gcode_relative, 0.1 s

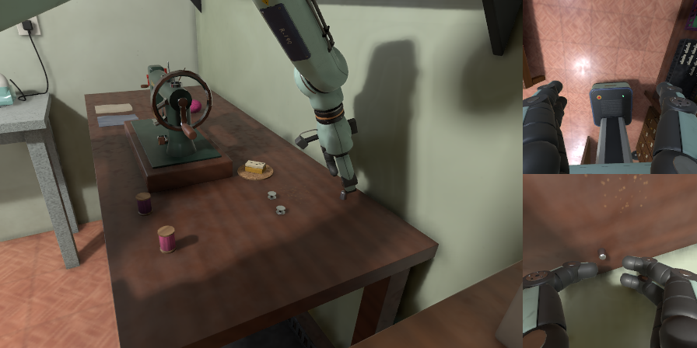R 167 -962 49, -5 -37 -93, 85 -50 16, 35, tips 0 -30 159, 15 28 160, -15 28 160. L 577 -11 213, 0 0 -100, 0 -100 0, 152, tips 0 92 177, 15 -91 178, -15 -91 178. Camera -286 -374 426, 71 -53 -46, -59 -81 3

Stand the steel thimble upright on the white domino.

T1 G91 G1 X-3.5 Y-1.9 Z-4.0 A-0.3 B0.3 C0.3 S35.5
